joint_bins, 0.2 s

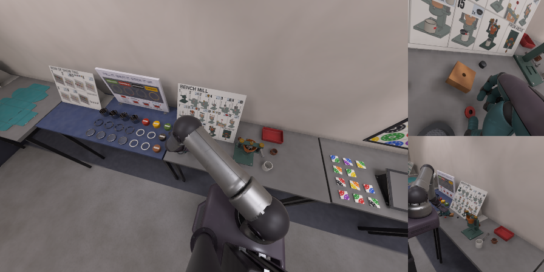R joints -58 78 4 74 127 -53 -33, 396 376 818, 0 0 -100, 70 -71 0, 17, tips 17 24 106, 17 70 108, 6 44 74, -10 40 66, -22 39 60. Torso joints 846. Base. Camera 8 175 1716, 50 13 -85, 26 -97 0

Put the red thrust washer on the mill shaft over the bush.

128 137 128 121 126 129 130 46 128 128 128 128 128 128 128 128 128 128 128 128 128 128 128 128 128 128 128
